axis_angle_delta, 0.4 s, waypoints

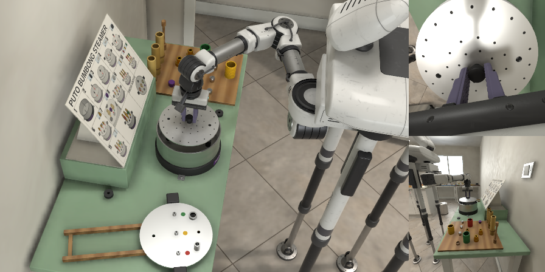R 603 -89 173, 1 0 -100, 100 1 1, 25. Base. Camera 422 1044 1481, 7 -63 -77, -98 -17 5

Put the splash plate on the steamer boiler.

position: 0.0 0.0 -1.1; gripper: 0.0
base: 0.0 0.0 0.0
